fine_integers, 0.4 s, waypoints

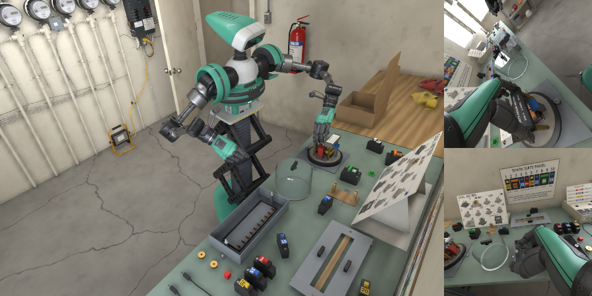R 419 -374 242, 13 69 -71, 98 -17 1, 16, tips 15 25 124, 15 69 125, 6 44 74, -10 40 66, -22 39 59. L 475 98 132, 11 1 -99, -16 99 -1, 96, tips 16 13 123, 22 -107 124, 5 -107 125, -12 -100 122, -28 -98 106. Base. Camera 1108 -993 912, -66 49 -57, 64 76 -9
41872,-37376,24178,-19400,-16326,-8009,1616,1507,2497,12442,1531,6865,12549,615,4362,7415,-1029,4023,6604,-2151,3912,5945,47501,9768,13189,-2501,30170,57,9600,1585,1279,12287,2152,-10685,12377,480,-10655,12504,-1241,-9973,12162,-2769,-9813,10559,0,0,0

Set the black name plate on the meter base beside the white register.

41998,-37335,24126,-19402,-16318,-7990,1632,1515,2463,12443,1521,6755,12542,605,4375,7440,-1041,4043,6610,-2087,3916,5859,47756,9873,12697,-2597,30185,86,9600,1582,1608,12206,2174,-10920,12265,500,-10890,12402,-1242,-10287,12163,-2772,-10034,10450,5,9,0
